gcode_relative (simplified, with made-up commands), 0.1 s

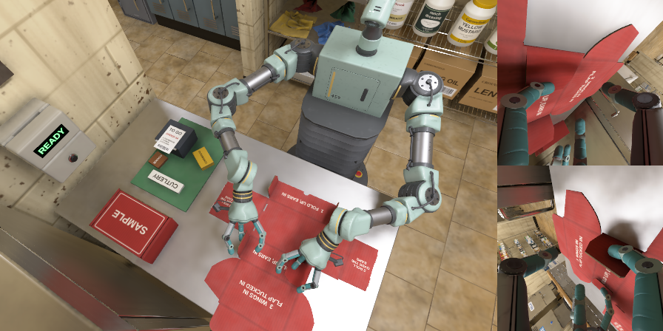R 746 -106 93, 69 33 -64, -71 47 -52, 82, tips 0 -46 146, 48 28 147, -40 23 146. L 753 63 59, 69 -32 -65, 55 81 19, 79, tips 0 46 147, 43 -28 147, -40 -23 147. Base. Camera 892 56 985, -40 -27 -88, -46 88 -7

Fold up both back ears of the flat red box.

T1 G91 G1 X2.5 Y7.5 Z-4.9 A2.7 B1.5 C-2.7 S75.3
T1 M100 (index) -2.2 -1.2 -0.2
T2 G91 G1 X0.3 Y0.2 Z-0.3 A0.0 B0.0 C0.0 S76.9
T2 M100 (index) -0.7 1.1 0.6
